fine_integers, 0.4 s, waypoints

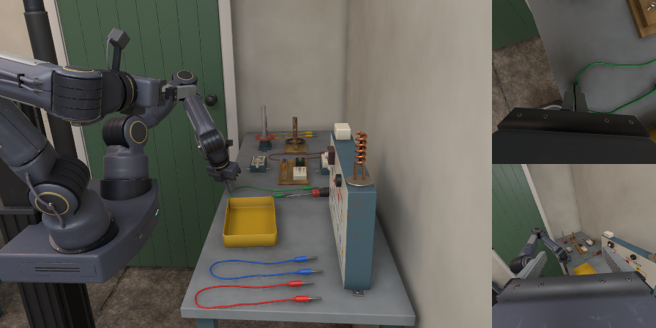R 329 -203 486, 32 94 -13, 94 -33 -12, 110. L 360 342 15, 17 37 -91, 91 -42 0, 2. Base. Camera 573 -1003 625, -11 93 -36, 99 9 -5
32854,-20339,48613,-15961,-10063,-12900,11000,36017,34233,1503,-24203,-15469,-5136,245,0,0,0

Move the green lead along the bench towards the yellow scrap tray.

32870,-20324,48620,-15956,-10067,-12908,11000,34612,38101,2242,-24189,-15472,-5168,14,7,8,-1
